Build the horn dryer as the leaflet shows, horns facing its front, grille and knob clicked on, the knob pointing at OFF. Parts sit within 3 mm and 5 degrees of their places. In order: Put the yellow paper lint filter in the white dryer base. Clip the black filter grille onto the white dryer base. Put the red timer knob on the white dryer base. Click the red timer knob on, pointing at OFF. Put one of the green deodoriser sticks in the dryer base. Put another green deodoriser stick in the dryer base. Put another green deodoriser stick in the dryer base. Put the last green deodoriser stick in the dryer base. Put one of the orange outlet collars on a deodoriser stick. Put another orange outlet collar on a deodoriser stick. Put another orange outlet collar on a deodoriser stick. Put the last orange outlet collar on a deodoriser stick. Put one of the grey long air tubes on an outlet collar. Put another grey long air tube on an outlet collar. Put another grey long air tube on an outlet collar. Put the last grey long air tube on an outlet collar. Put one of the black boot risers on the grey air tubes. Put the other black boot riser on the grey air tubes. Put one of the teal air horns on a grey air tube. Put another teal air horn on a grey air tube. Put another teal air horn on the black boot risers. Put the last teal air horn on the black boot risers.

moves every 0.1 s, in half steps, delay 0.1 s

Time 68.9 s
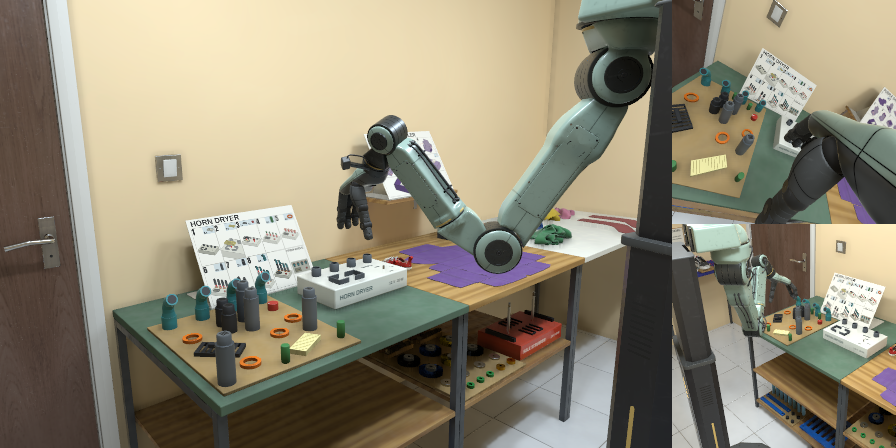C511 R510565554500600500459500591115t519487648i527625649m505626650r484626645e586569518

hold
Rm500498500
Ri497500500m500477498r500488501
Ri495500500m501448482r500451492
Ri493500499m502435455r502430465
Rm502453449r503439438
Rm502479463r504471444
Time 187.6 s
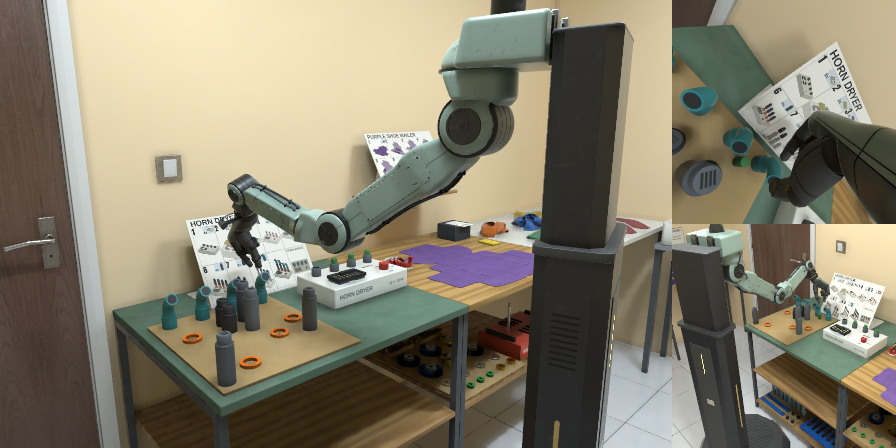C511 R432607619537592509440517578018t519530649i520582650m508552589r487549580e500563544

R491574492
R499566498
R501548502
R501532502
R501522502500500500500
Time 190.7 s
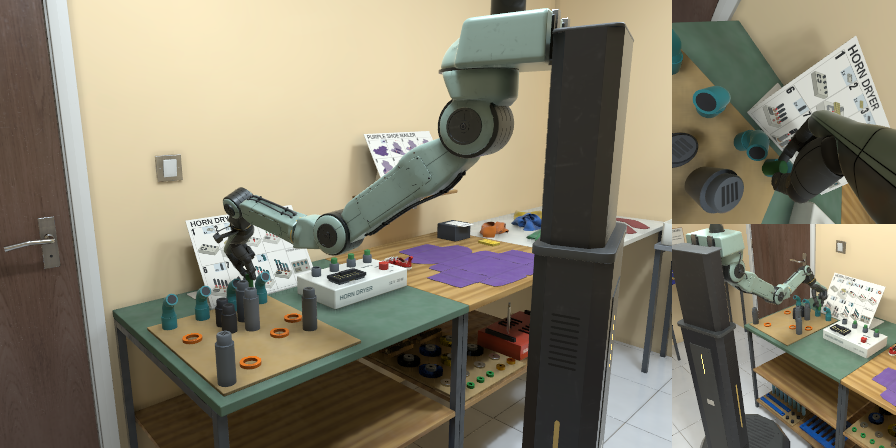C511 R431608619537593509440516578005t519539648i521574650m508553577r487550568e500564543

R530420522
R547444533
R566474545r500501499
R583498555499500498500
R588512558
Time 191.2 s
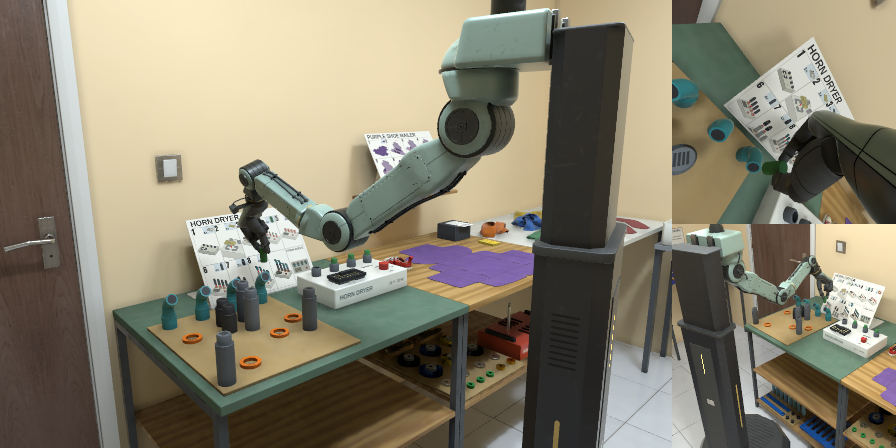C511 R444596627537593509440517578006t519539648i521574650m508554576r487551568e504564548

R588516561
R587518560500498500500
R588520558
R586520555
R577516552
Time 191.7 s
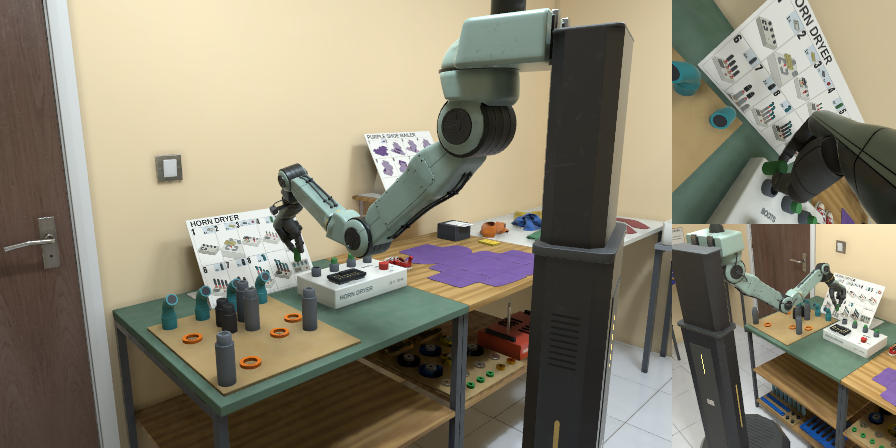C511 R469600644537593509439517577006t519539648i521574650m508554576r487552567e518570554

R560516541
R539516527
R520516514
R507516505
R500510500
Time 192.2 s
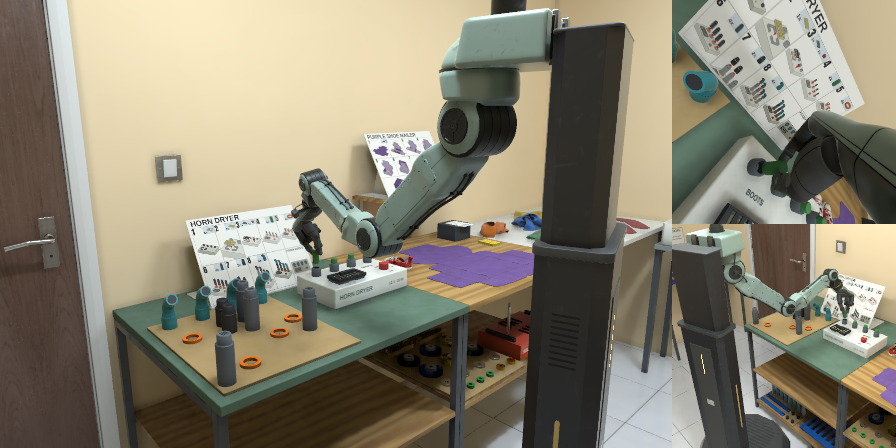C511 R481606652537593509439517577006t519539648i521574650m508554576r487552567e526572558

hold
hold
hold
R502504499504500502500
R502508496510500505500
R502512496508500503500
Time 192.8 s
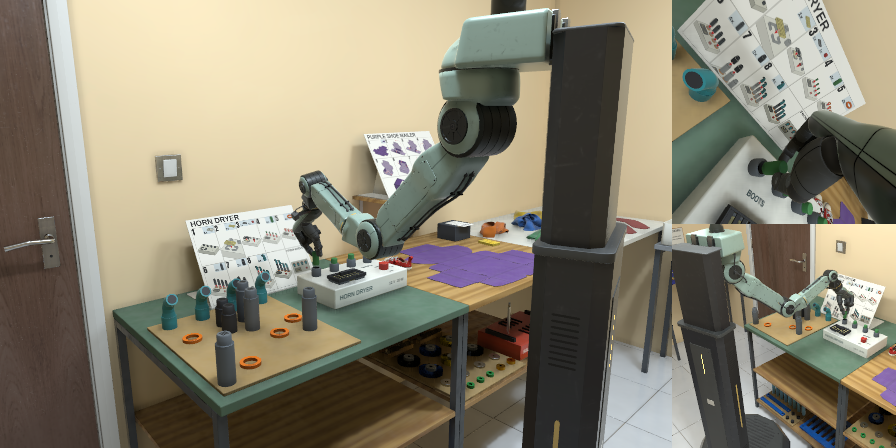C511 R481607652536593511439514578006t519539648i521574650m508554576r487552567e527574556

R500514497507500502500
R500514500
R500512500
R500506500
hold
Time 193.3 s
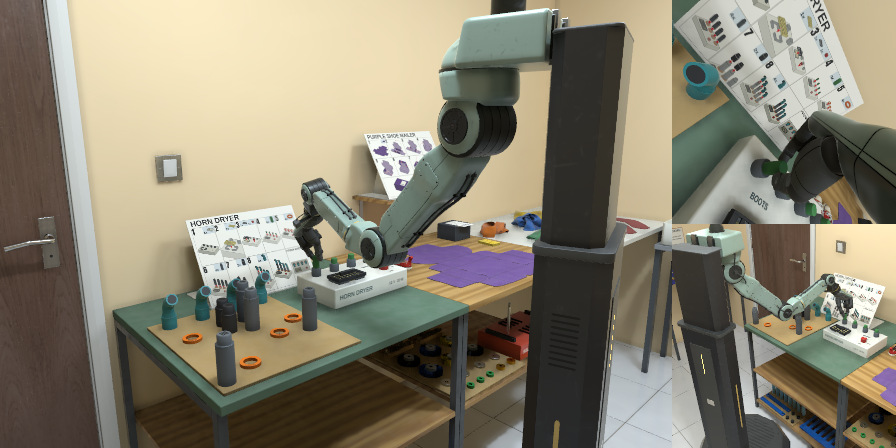C511 R481610652535593515439510578006t519539648i521574650m508554576r487552567e528577554

hold
R500506500
R500512500
R500518500t503515496
R500522500
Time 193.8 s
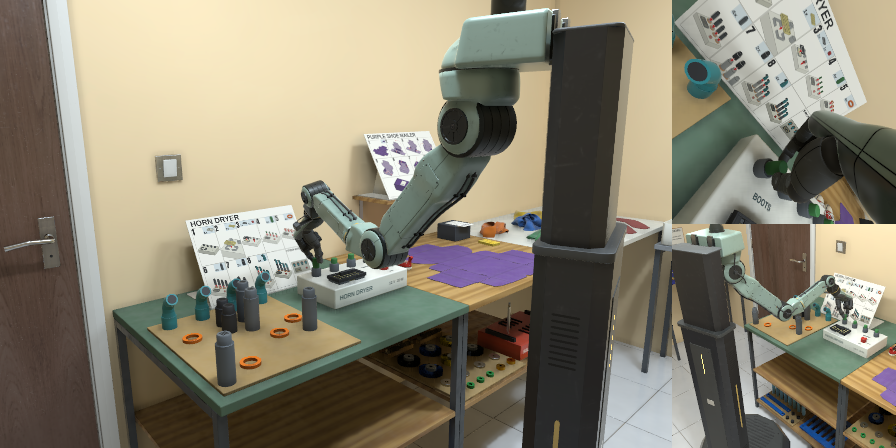C511 R481612652534593515439510578006t519539648i521574650m508554576r487552567e528577554

R502520499
R500514500
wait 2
Rt502512497i502488496
R500500497t501504499i501496499
Rt500499500i500501500
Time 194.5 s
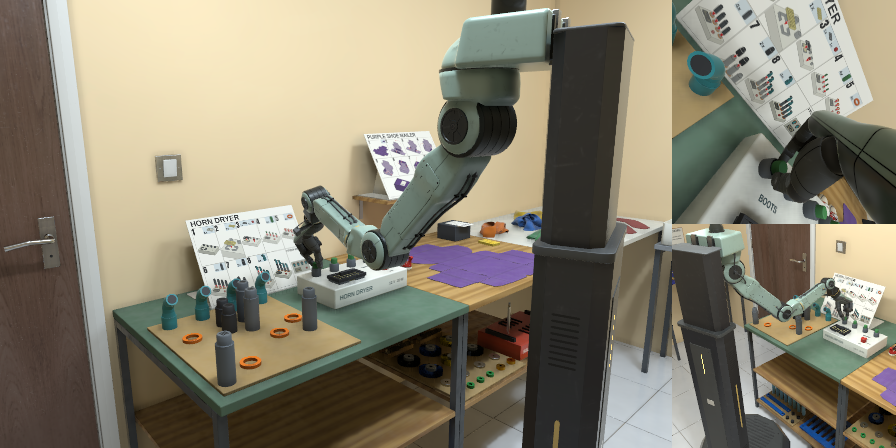C511 R481615652534593515439510578006t520538648i521574650m508554576r487552567e529578553

R500498500
Rt500499500
Rt500499500i500501500
Rt500497500i499503500
R500500500t500496500i499504500
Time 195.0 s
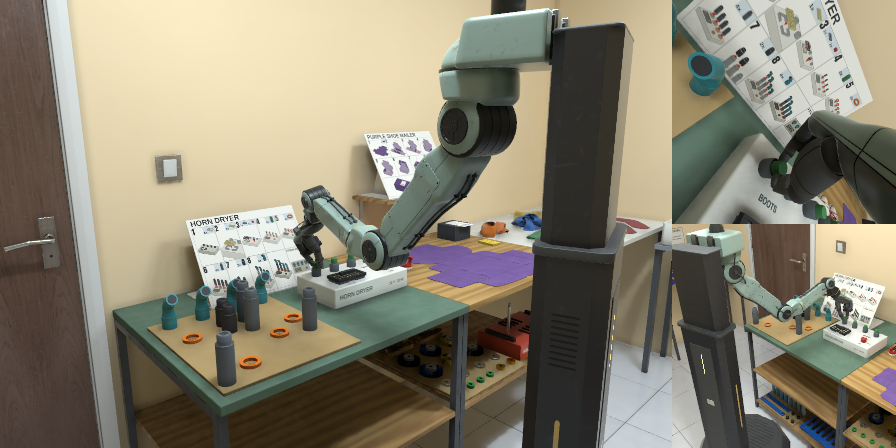C511 R481615652534593515439510578010t519536648i521576650m508554576r487552567e529578553

hold
R500498500m500500502r500498504
R500488500i500501500m500499508r500497507
R500478500t500499500m500499506r500498509
R500476500m500497506r500499507
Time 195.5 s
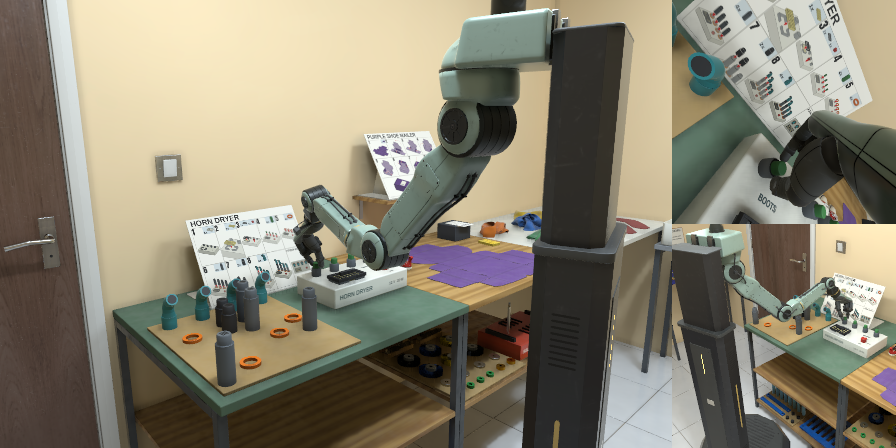C511 R481613652535593515439510578015t519533648i520580650m508553581r487549572e528577553

R500478500m500498505r500500505
R500486500r500500503
hold
Rm500501502
Rm500501502
hold
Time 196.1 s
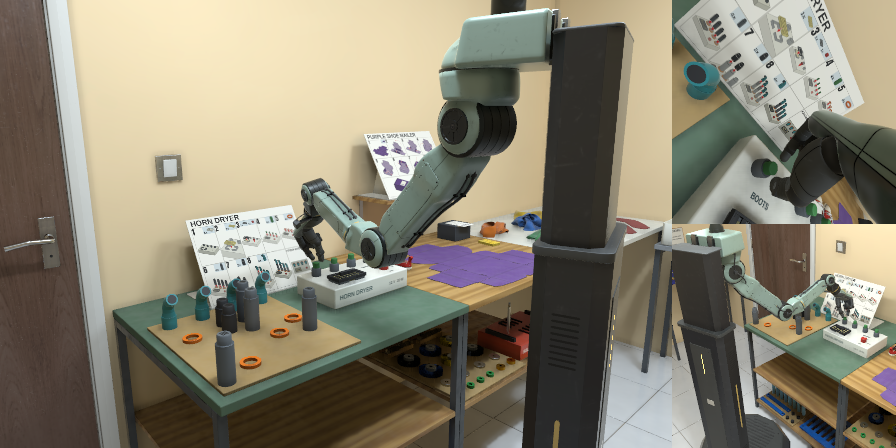C511 R481610652534593515439510578015t519532648i520581650m508551587r487549579e528577554

Rt500495501i499507501
Rt500482503i499521502
Rt500467502i499533501m500501501
Rt501463498i500533498
Rt501472496i501524496
hold
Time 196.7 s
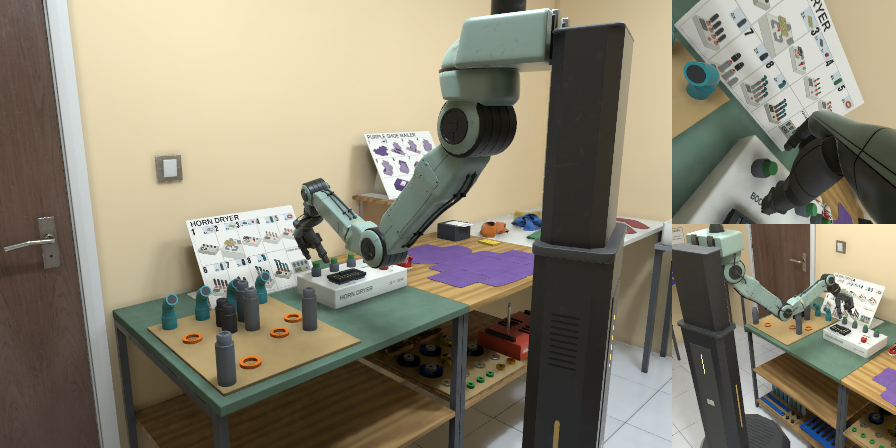C511 R481610652535593515439510578069t519497650i519617651m508552589r487549579e528577554

hold
hold
R499488498t500506501i500498500
R496476495t500510501i500494501
R488466486500504503500t499512501i499492501
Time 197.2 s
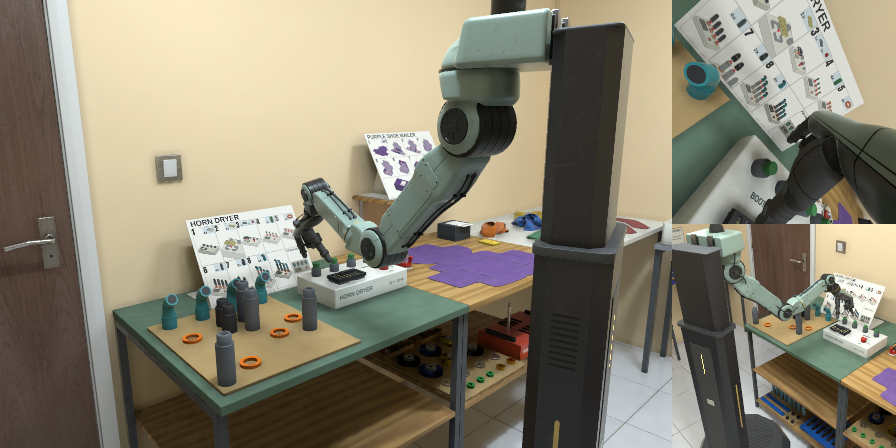C511 R481608652534593515439510578078t520490648i520623649m508552589r487549579e527576554

R476466473499508508500t499511500i499491501
R460478455499516514500t500511500i500490501
R446494438499522517500t500511500i500489500
R436502431499524520500t500509497i500489500
R433502426497524521500t501510491i500489495
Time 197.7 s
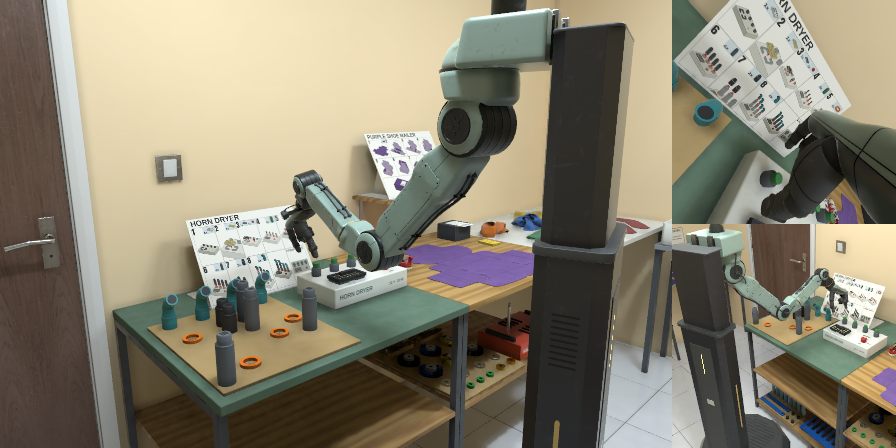C511 R470603640524596511449504586052t519508649i520607650m508552589r487549579e524579547

R434502425499524520500t500506493i500490489
R434502425500524521500t500501497i500496493
R434502425499524523500t499500498i500498493
R434504425497526521500t500502497i500499500
R433504426499526523500t501508496i501494500m500500499r500500499
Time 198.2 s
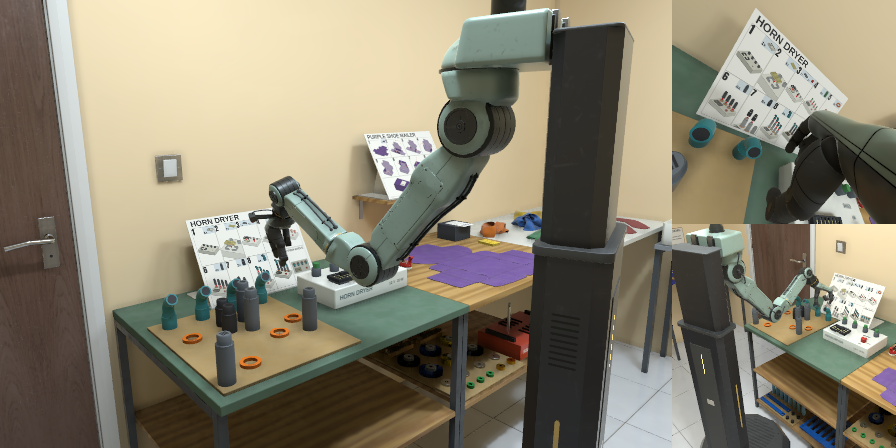C511 R450603618505600506471496596039t520515641i520596640m508552589r487549579e518583535

R434504425499524523500t500502499i500499500m499500500r500500501
R434504425497524521500t500504500i501495498m500500499r500500499
R433502423499524523500t500506500i501493497m500500496r500500496
R433502423500524521500t500509499i501491498r500500496
R433504423500524521500t500496498i499505500m500500502r500499502
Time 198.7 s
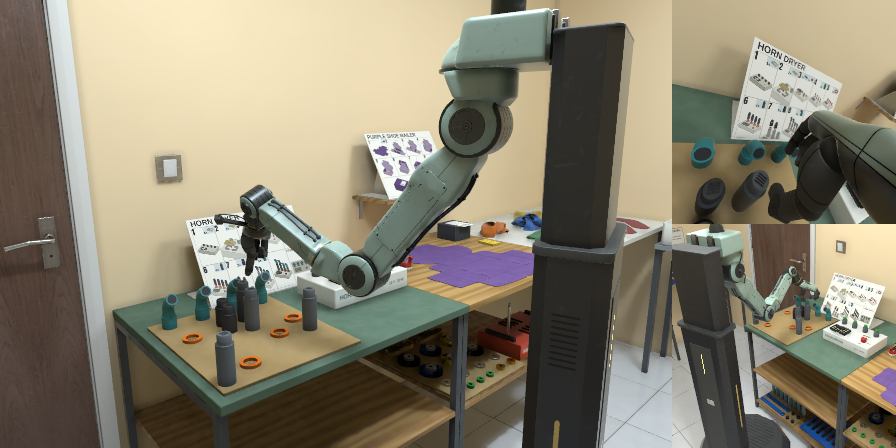C511 R431604597485599506497493600027t520524639i521588638m508552586r487549576e512585524

R433504423499524523500
R433504423499526523500
R433504423499526523500
R436506424499524523500
R442516431499524523500
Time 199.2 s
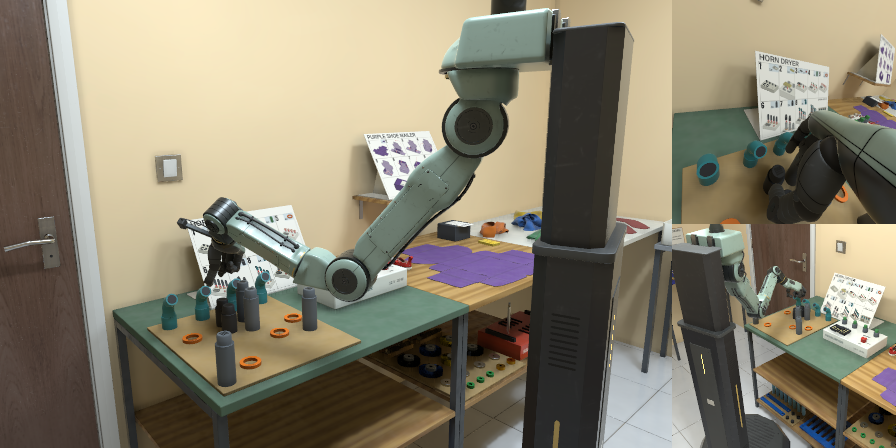C511 R413605578468594511520495598036t520518637i520594639m508552589r487548580e506582515

R451534442499522520500
R466558461498512513500
R477576477498504504500
R491584489
R497582497
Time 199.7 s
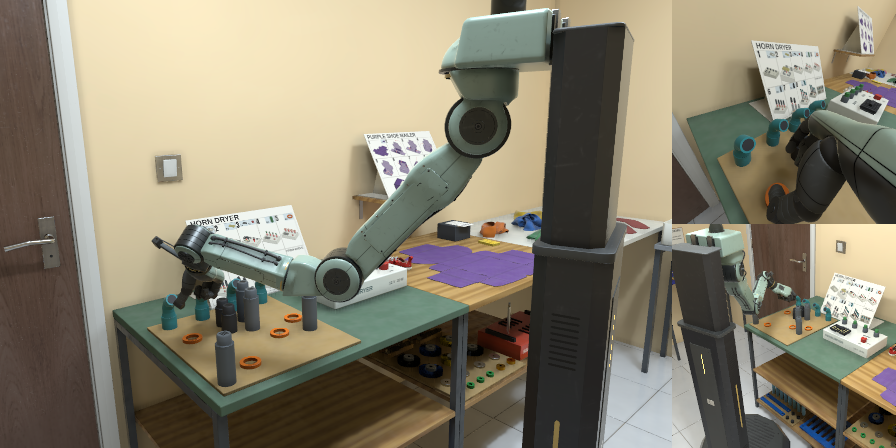C511 R401617564458589516536500593036t520518637i520594639m508552590r487548580e501580508

R503566500
R503544500
R501530502
R501520502
R501510502
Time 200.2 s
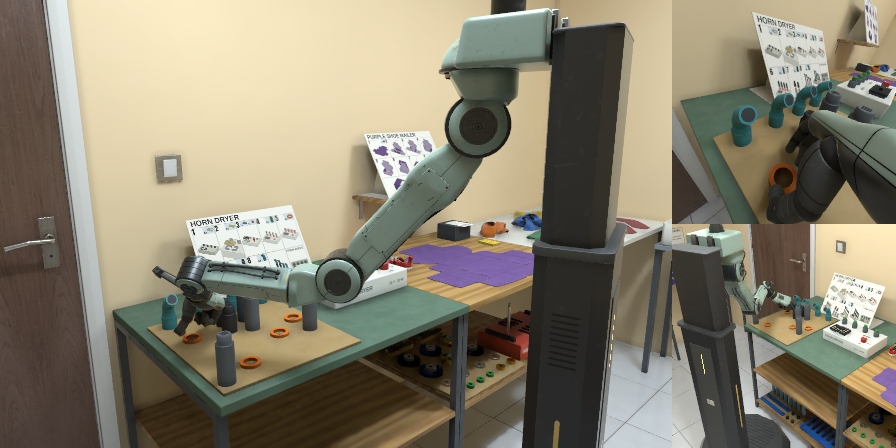C511 R400633564458589516536500593036t520518637i520594639m508552590r487548580e501580508

hold
hold
R502504499
R502510499
R502518499
